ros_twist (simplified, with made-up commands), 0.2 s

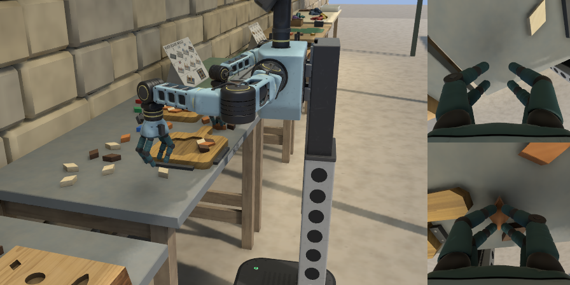R 334 -258 33, 0 0 -100, -22 -98 0, 6, tips 19 -10 130, 19 12 130, -19 12 130, -19 -11 130. L 393 389 115, 0 0 -100, -59 -81 0, 31, tips 18 24 131, 19 -23 131, -19 -24 131, -19 24 131. Base. Camera -93 1655 672, 22 -91 -35, -97 -23 -1

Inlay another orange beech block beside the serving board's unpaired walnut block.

right_twist: {linear: {x: 0.000, y: 0.027, z: 0.096}, angular: {x: 0.00, y: 0.01, z: 0.09}}
right_gripper: {position: 0.000}
right_thumb: {thumb_x: 0.001, thumb_y: 0.012, thumb_z: -0.003}
right_index: {index_x: 0.000, index_y: -0.011, index_z: -0.005}
right_middle: {middle_x: 0.000, middle_y: -0.017, middle_z: -0.007}
right_ring: {ring_x: 0.000, ring_y: 0.015, ring_z: -0.007}
left_twist: {linear: {x: 0.000, y: 0.000, z: 0.000}, angular: {x: 0.00, y: 0.00, z: 0.00}}
left_gripper: {position: 0.031}
left_thumb: {thumb_x: 0.000, thumb_y: 0.000, thumb_z: 0.000}
left_index: {index_x: 0.000, index_y: 0.000, index_z: 0.000}
left_middle: {middle_x: 0.000, middle_y: 0.000, middle_z: 0.000}
left_ring: {ring_x: 0.000, ring_y: 0.000, ring_z: 0.000}
cmd_vel: {linear: {x: 0.000, y: 0.000}, angular: {z: 0.00}}
